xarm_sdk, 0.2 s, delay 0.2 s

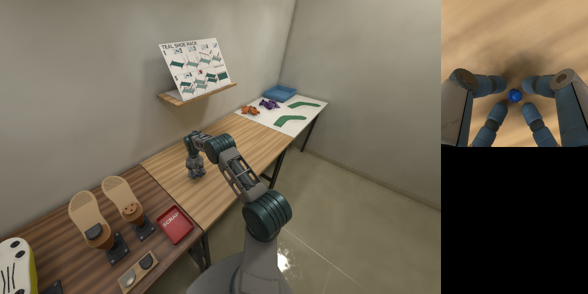R 692 12 21, 0 0 -100, 77 64 0, 34, tips 0 -26 157, 26 0 157, 0 27 157, -26 0 157. Base. Camera 19 130 793, 71 -30 -64, -39 -92 0
arm.set_servo_cartesian([692.4, 12.0, 20.8, 179.9, 0.0, 130.0])
arm.set_gripper_position(181)
arm.move_thumb(0.0, -26.5, 157.2)
arm.move_index(26.0, 0.0, 157.1)
arm.move_middle(0.0, 26.7, 157.4)
arm.move_ring(-26.4, 0.0, 157.3)
base.move(0.0, 0.0, 0.0)

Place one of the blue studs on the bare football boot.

arm.set_servo_cartesian([692.5, 11.9, 20.9, 179.9, 0.0, 130.0])
arm.set_gripper_position(44)
arm.move_thumb(0.0, -13.6, 157.3)
arm.move_index(14.0, 0.0, 157.3)
arm.move_middle(0.0, 13.7, 157.5)
arm.move_ring(-13.5, 0.0, 157.4)
